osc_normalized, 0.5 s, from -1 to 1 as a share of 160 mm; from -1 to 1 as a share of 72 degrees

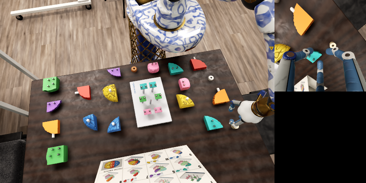R 607 48 850, -7 1 -100, 100 -5 -8, 39, tips 0 -30 146, 23 13 145, -23 13 145. Base. Camera 580 -405 1566, -36 14 -92, 43 90 -3

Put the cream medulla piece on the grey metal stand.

[0.224, 0.164, -0.272, -0.002, 0.009, -0.153, 0.32, 0.000, 0.000, 0.000, 0.000, 0.000, 0.000, 0.000, 0.000, 0.000, 0.000, 0.000, 0.000]
